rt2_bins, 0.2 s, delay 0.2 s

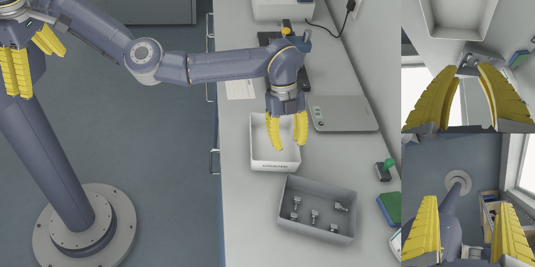R 351 -101 441, 0 0 -100, 19 -98 0, 110. L 868 165 166, 32 -29 -90, 81 58 10, 42. Camera 904 -483 940, -27 58 -77, 91 42 -1

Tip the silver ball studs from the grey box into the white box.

0 128 128 128 128 128 128 0 133 119 112 132 114 107 160
